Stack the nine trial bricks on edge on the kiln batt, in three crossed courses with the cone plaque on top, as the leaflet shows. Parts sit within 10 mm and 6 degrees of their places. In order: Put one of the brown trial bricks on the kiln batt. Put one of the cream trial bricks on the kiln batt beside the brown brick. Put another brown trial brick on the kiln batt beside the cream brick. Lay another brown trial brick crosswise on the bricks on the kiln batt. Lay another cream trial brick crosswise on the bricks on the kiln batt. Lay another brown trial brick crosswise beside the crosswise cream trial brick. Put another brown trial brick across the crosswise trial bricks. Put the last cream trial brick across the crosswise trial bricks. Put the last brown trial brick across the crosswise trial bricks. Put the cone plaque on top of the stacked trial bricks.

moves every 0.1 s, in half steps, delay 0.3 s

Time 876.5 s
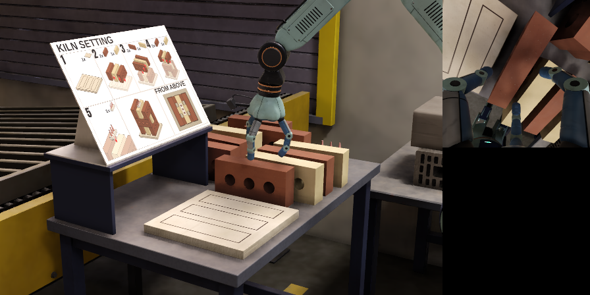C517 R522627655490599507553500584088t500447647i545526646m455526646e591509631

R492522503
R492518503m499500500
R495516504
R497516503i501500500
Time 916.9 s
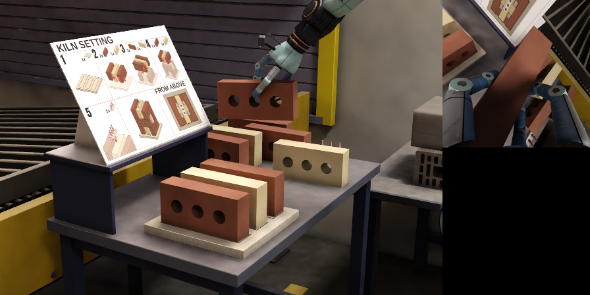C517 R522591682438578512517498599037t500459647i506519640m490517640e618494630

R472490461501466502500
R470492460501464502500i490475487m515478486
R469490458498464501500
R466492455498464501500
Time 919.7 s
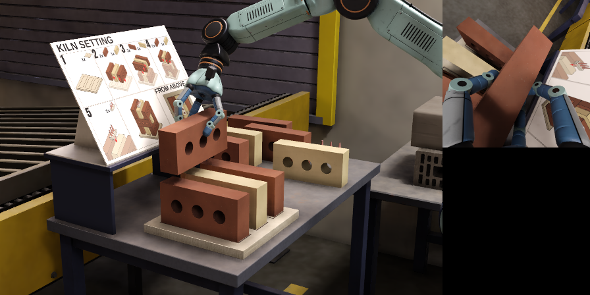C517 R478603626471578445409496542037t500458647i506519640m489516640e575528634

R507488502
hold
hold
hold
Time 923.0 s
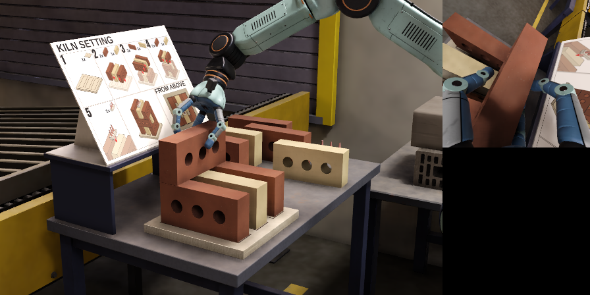C517 R478608626462575446416497554078t500443647i531528645m466526645e577526634

R526440540500504500500i502499500
R543448553500508500500
R560466560500516500500i501500500
R570482559501526497500
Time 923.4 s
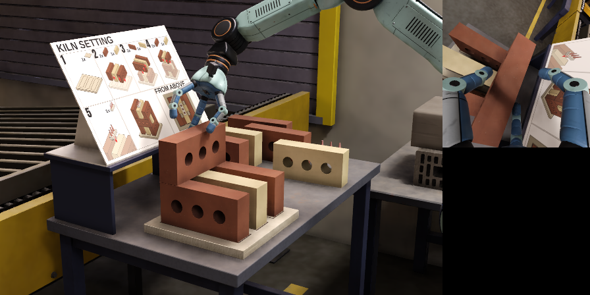C517 R480597629462575446416497555086t500448647i543526646m455526646e582520635

R570498552501532497500
R565510542501532497500
R559516539501534497500
R559518537501534496500
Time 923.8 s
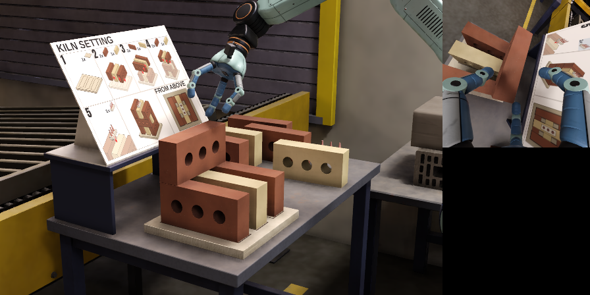C517 R494591642454575453426497567086t500449647i544526646m456526647e596508636

R561520537501534496500
R561522537501534497500
R560522535501534497500
R560524535501536497500
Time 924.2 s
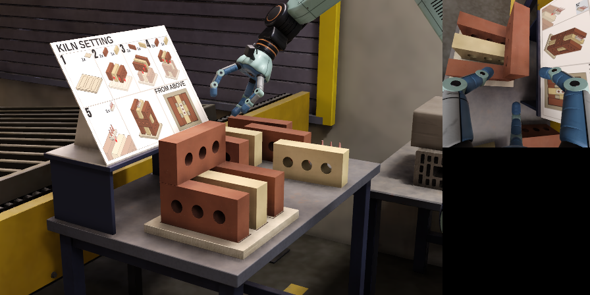C517 R507594651445576466446498584086t500449647i544526646m456526647e606501634

R558524535501534497500
R559522537501534497500
R561522537501534497500
R560524535499536498500
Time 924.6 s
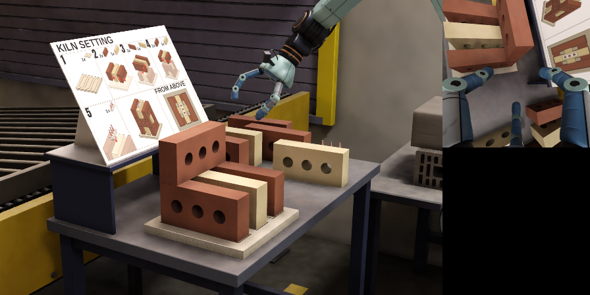C517 R522600660438577484473498596086t500449647i544526646m456526647e614496632

R558524535499534498500
R560526535499534496500
R558524535499534496500
R558524535499534496500
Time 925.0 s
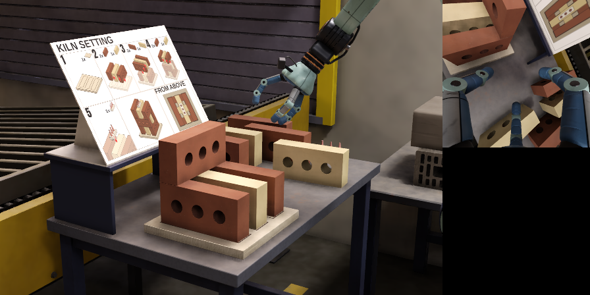C517 R533604667436577499496498600086t500449647i544526646m456526647e620493630

R558526535499534496500
R558526535499534498500
R565526542499534496500
R570528546497532497500
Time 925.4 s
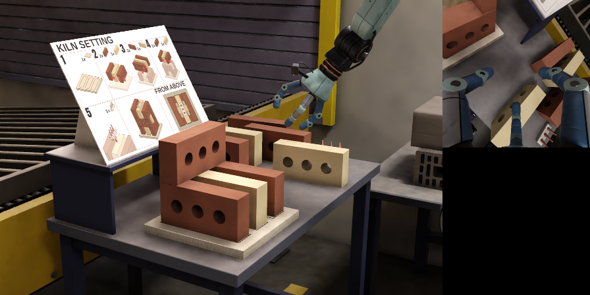C517 R548610676440579515524500597086t500449647i544526646m456526647e622492630

R570528544499524498500
R565526542501518497500
R546518529502512499500
R527512518
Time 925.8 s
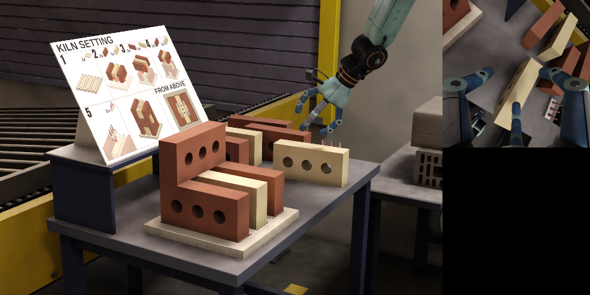C517 R561616685445580526544501590086t500449647i544526646m456526647e623493632

R511506509502502499500
R503502503
hold
hold
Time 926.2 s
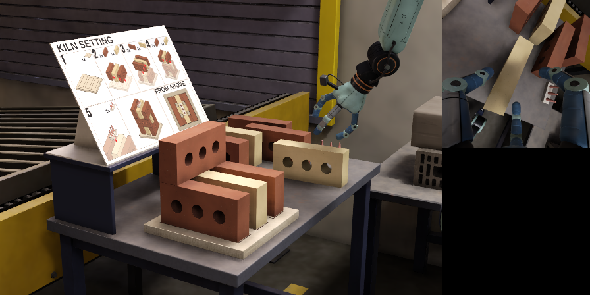C517 R570619690447579530550500586086t500449647i544526646m456526647e623494635

hold
hold
R498502501
hold
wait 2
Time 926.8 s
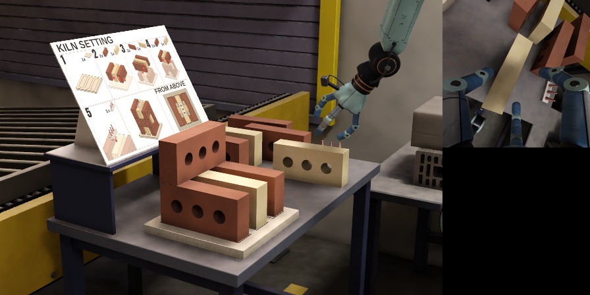C517 R570620691448579531550500586086t500449647i544526646m456526647e623494635

R493516504
R486534509
R480550511
R480558509
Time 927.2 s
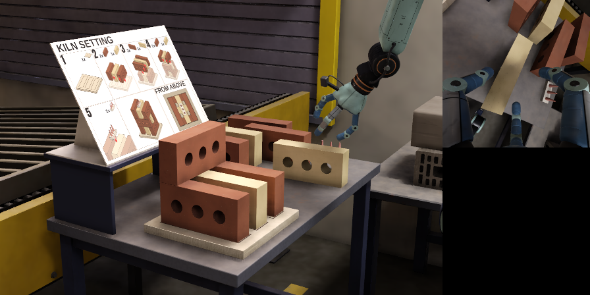C517 R570621691448579531550500586086t500449647i544526646m456526647e622495637

R480558509
R482554510
R485544507500500500500
R491530503
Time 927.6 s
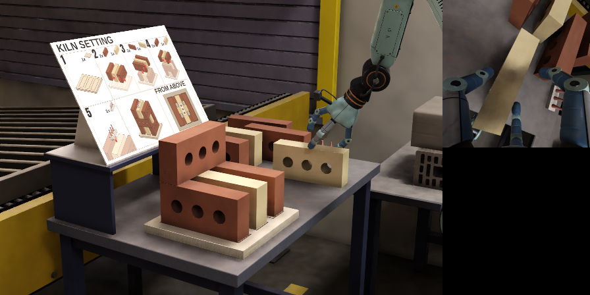C517 R565635694448579531551500586086t500449647i544526646m456526647e613503647

R496516501
hold
hold
hold
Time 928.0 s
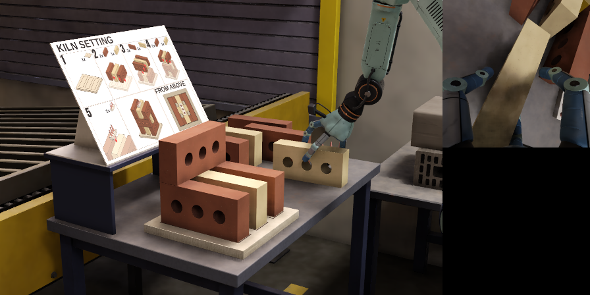C517 R563640695448579531550500586086t500449647i544526646m456526647e608508652

Rt500512500i490494500m510494500
hold
Rt500512500i490494500m510494500
Rt500501500i490494500m511494500
Rt500499499i501500500m511493499
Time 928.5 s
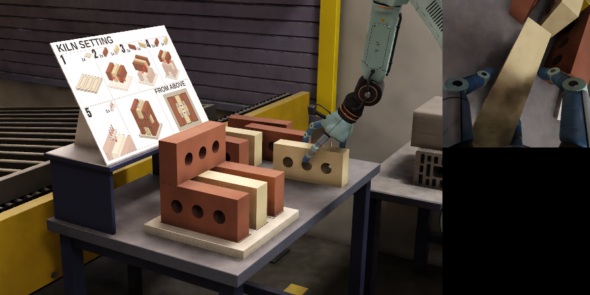C517 R563640695448579531550500586070t500457647i538522646m462522647e608508652

Rt500503499i500499500m501498499
Rt500518496i485490495m512490495
Rt500529491i469481486m529482485
Rt500537486i462476478m538476476
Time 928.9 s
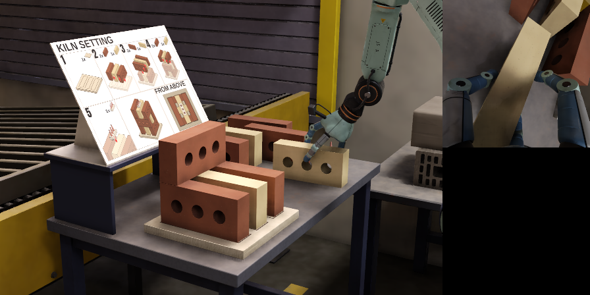C517 R563640695448579531551500586064t500457647i534520647m469520647e608508652

Rt500537485i471477482m530476480
R500494500500496500500t500541482i481475485m519475485
R500488500500490500500t500539484i487475488m512474489
R501478502502486499500i489474489m511474489
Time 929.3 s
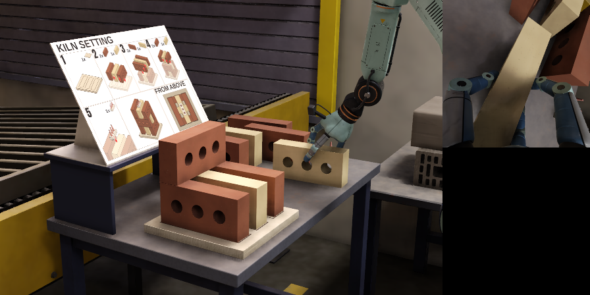C517 R563640695448579531550500586040t500459646i513518641m488518641e608508652

R499464503502484499500
R496446495501488502500i482478484m522479483
R494420481
R482414460498498501500
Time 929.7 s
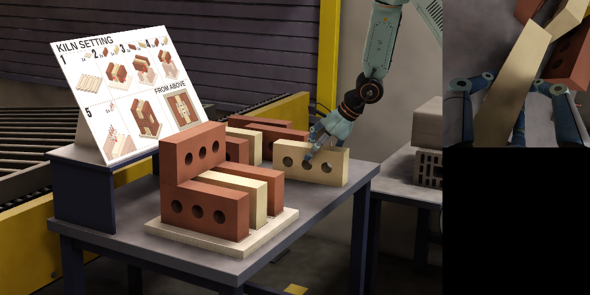C517 R562636695446580525541499591040t500458647i511518642m486517642e611507652

R469420439498496501500t500539484m517479485
R458432425499488503500
R457442422499478503500
R461452427499472503500i487477486
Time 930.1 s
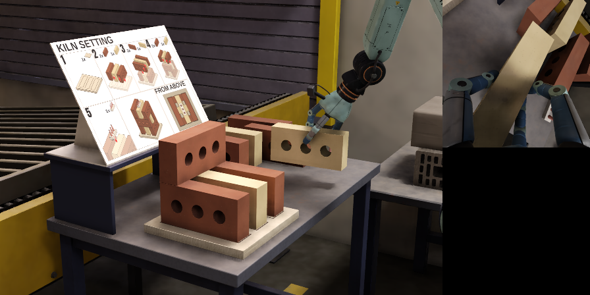C517 R557621685445580523537499593038t500459647i508519640m490517641e618497638

R466460436499468503500
R471464444501466502500
R472464448501464502500
R470464449501464502500
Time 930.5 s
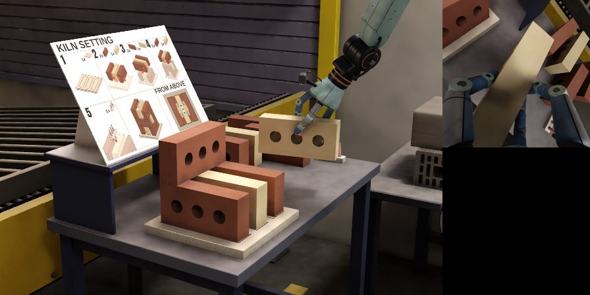C517 R549613671441580513520499598038t500459647i507519640m490517641e622492629

R470466447498464501500
R470466449498464501500
R470468449500464500500i488476486m516478485
R468470449500464500500
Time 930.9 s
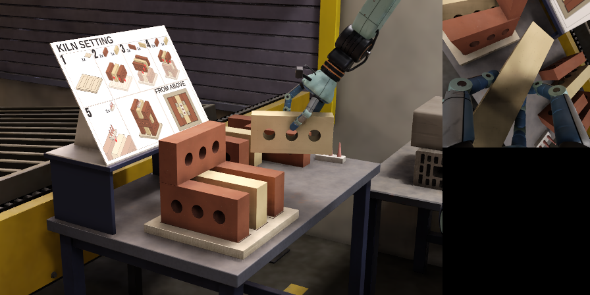C517 R541607659440580498493498600038t500459647i507519640m490517641e624491626

R466472450498464501500
R465474451498464501500
R461478454498464501500
R457478453498466501500
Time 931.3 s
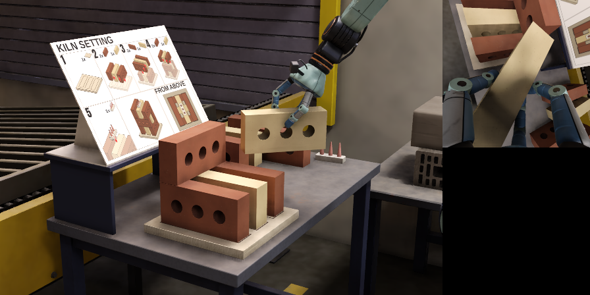C517 R533602646444581480463497593038t500459647i507518640m490517641e622492626

R453478455498466501500i489475487
R454480456499464503500
R452480457499464503500
R450480458498464501500
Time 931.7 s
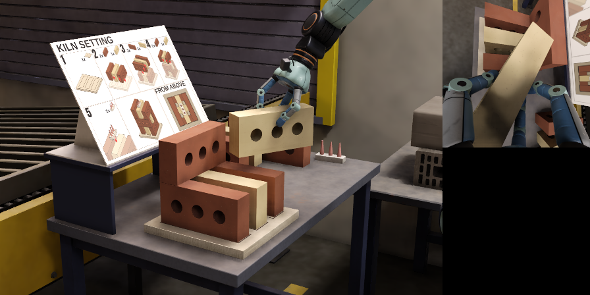C517 R523599635452581466439497579038t500459647i507518640m490517641e616494627

R450482458498464501500
R447482455498466501500
R440482448499466503500
R440492446499472503500
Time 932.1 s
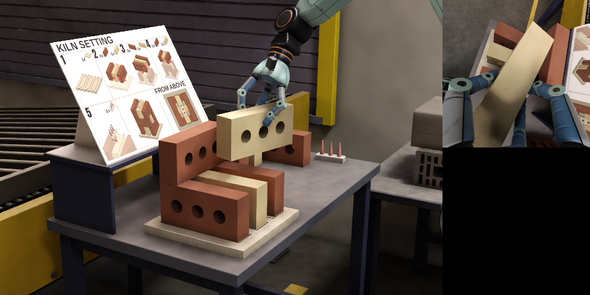C517 R513597627461581456422497562038t500458647i507518640m490517641e605499629

R446506451498482501500i489474486m516477485
R463514466498492501500
R482518485
R497512499
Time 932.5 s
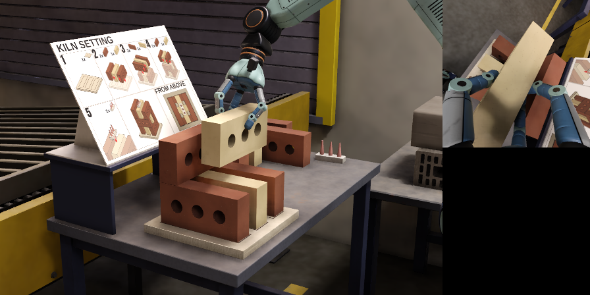C517 R499598614472581449410496544038t500458647i507518640m490517641e593507628

R503500503
R503492503500500500500i486478486m517479485
hold
hold
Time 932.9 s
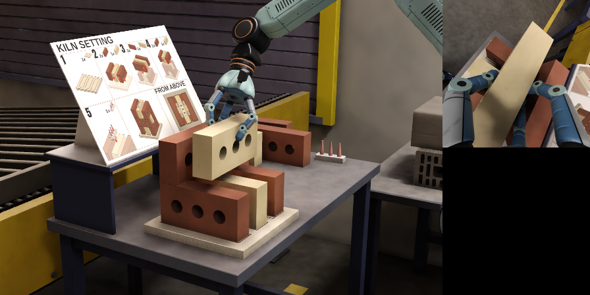C517 R497602613471581448410496544037t500458647i507518640m490517641e589510628

hold
hold
R505488503
hold
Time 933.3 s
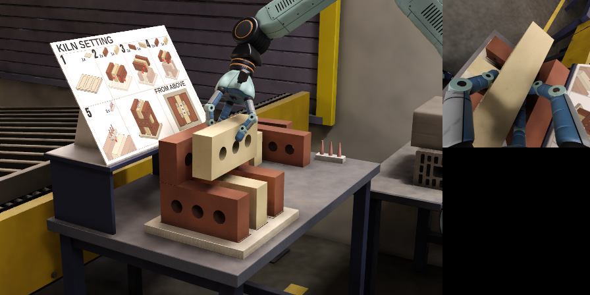C517 R497602613471581449410496544038t500458647i507518640m490517641e589510627

R505490503497500499500
hold
hold
R499500503499502496500
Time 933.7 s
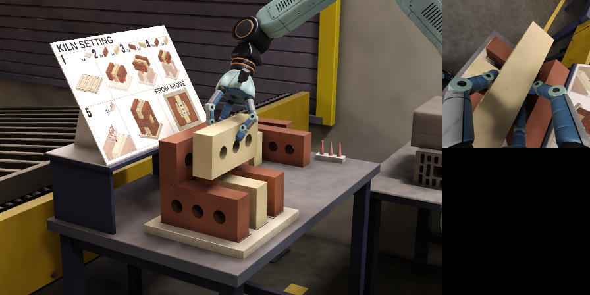C517 R498602613471581448410496544038t500458647i507518640m490517641e590510628

R495512504498504494500
R494520506499504496500
R494518506
R497512505
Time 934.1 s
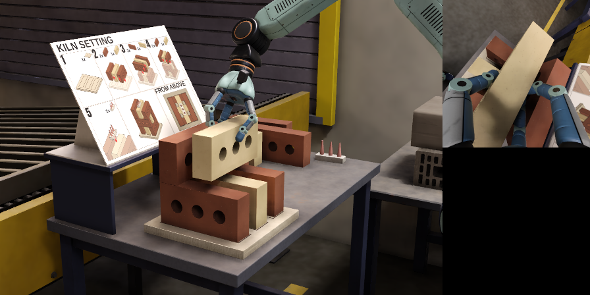C517 R497604613472581448411498545038t500459647i507518640m490517641e588512628

R499508504
R501504504
R503498501
hold
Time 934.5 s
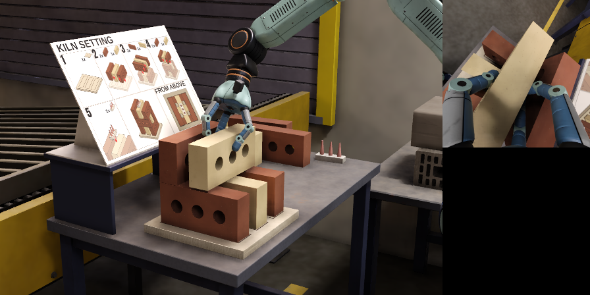C517 R495610614472581448411498546037t500458647i507518640m490517641e585514629

R503498501499500498500
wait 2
R502506499500502500500t500521495i491491494m510490494
R502506499500504500500t500499500i499500500m500499500
R502504499500508500500t500498500i502501501m498500501
R502502499500510500500t500496500i505501501m495501501
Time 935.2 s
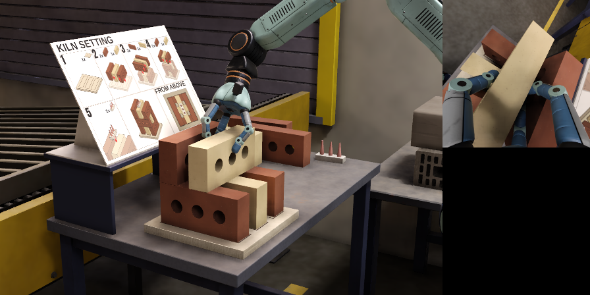C517 R495610614472581448411499546037t500459647i507518640m491517640e585515629

R504496499500512500500t500491500i519507503m482507503
R504490499500510500500t500483499i534512504m467511504
R502478499500506500500t500490500i533507504m465508504
R501464502t500499500i520501503m481502503
